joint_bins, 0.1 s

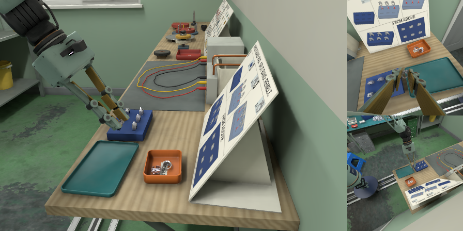R joints 11 49 94 -55 44 -32, 857 -361 944, 0 -58 -81, -89 36 -26, 24. Torso joints 144. Base. Camera 172 -602 1295, 89 11 -44, 11 -99 -2

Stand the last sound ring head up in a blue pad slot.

123 132 126 115 138 135 29 128 128 128 128
